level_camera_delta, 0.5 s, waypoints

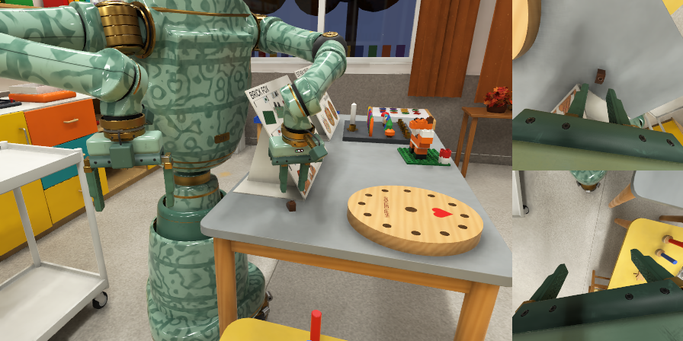R -217 259 545, 0 100 1, 99 0 12, 110. L 79 311 726, -3 98 21, -99 0 -17, 32. Base. Camera 1110, -1 35 94, 100 1 0

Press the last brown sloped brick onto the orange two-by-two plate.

R501499501 L498512498499500500500 B500500500
